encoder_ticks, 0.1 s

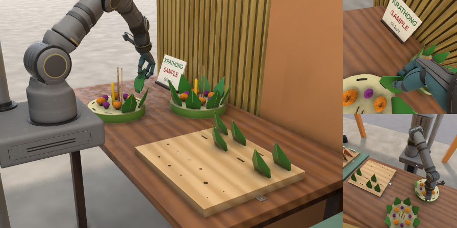R joints -9 42 32 85 -32 44 48, 484 288 111, -38 9 -92, 92 12 -37, 3, tips 12 31 105, 18 46 106, 3 47 105. Torso joints 558. Base. Camera -148 -1013 507, 48 80 -36, 86 -51 0
1950,2528,2416,3013,1688,2550,2591,3,12,31,105,18,46,106,3,47,105,558,0,0,2048

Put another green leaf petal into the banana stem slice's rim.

1949,2545,2416,3007,1680,2549,2606,0,13,40,102,17,40,103,3,45,104,558,0,0,2048
